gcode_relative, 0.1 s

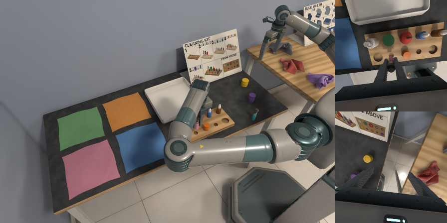R 611 -339 999, 0 0 -100, 0 -100 0, 128. L 483 349 905, -1 0 -100, -15 -99 0, 22. Base. Camera -34 849 1810, 56 -35 -75, -56 -83 -4

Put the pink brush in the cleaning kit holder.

T2 G91 G1 X0.3 Y-0.3 Z-7.8 A0.0 B0.0 C0.0 S17.5
